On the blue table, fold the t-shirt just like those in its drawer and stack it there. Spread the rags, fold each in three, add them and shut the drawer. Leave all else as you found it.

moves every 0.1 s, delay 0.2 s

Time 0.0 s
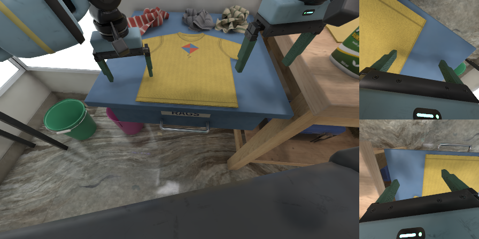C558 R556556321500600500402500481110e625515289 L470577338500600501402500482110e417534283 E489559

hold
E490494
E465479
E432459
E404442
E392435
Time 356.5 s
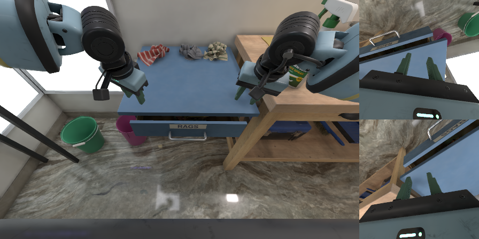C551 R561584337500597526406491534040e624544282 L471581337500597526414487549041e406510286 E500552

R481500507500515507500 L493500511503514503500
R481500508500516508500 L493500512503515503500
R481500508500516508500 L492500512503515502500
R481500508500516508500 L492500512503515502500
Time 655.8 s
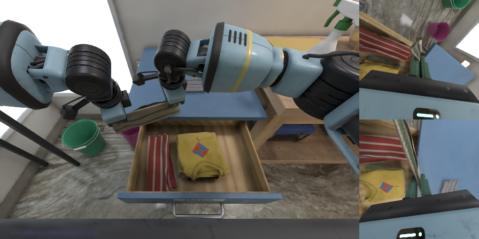C551 R498592339489596525459472587010e577541302 L461590321488596526458472586003e396523284 E500552

R492500498498485498500 L506500480497485498500
R492501497498485499500 L505500481497485498500e507497503
R492501497498485499500 L505500481498485499500e507495503
R492500498498485499500 L505500481498485499500
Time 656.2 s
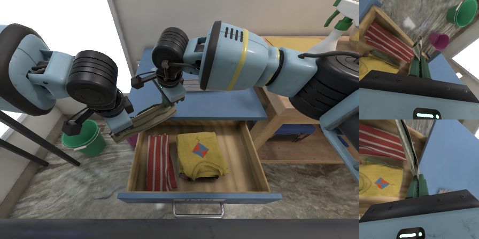C551 R495592339486597520442476577003e575542302 L463591313486597520441475577003e397523285 E500552

R492500498498485499500 L505500482498485499500
R491501497498485498500 L505501483498486499500
R491501497500486498500 L505501484498486498500
R491500497501486498500 L505501484498485498500
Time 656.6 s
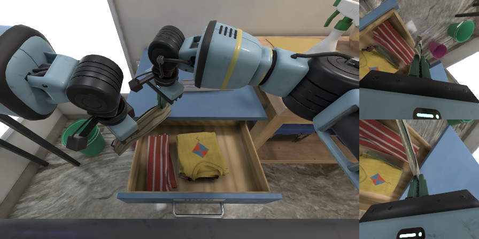C551 R491592337484598513425479563003e572542302 L465591306484598515425478563003e400521286 E500552

R489501497502485498500 L506502483499485498500
R487502496503485497500 L508503484500485499500
R486504495504486497500 L508504484500485499500
R485505494505486497500 L509505484501486498500e508497504
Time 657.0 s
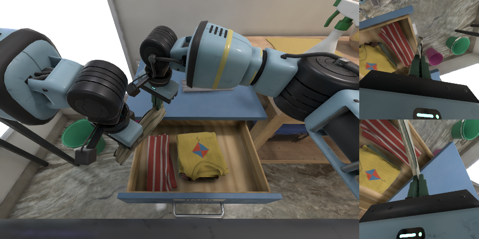C551 R487592336484598510413481545003e567542302 L468591299484598509413481545003e401522288 E500552

R484506493505486498500 L509506485501486498500
R484507494504486498500 L508506487501485498500
R486508495504486498500 L508508489500485498500
R488509496504486497500 L506509491500486499500
